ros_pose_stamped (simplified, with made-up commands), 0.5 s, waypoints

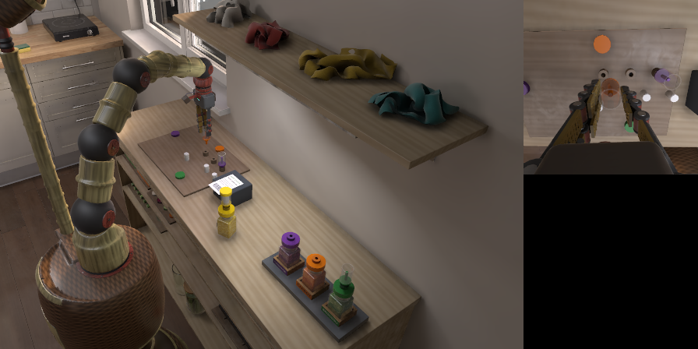R 623 313 153, 0 0 -100, -1 -100 0, 31. Base. Camera -174 -1080 1112, 50 63 -60, 79 -61 2
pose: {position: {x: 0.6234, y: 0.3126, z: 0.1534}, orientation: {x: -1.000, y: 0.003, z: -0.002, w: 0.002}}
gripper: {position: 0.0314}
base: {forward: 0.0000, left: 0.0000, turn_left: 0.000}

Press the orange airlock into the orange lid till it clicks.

pose: {position: {x: 0.6001, y: 0.1581, z: 0.1954}, orientation: {x: -1.000, y: 0.004, z: 0.000, w: 0.001}}
gripper: {position: 0.0225}
base: {forward: 0.0001, left: -0.0001, turn_left: 0.000}
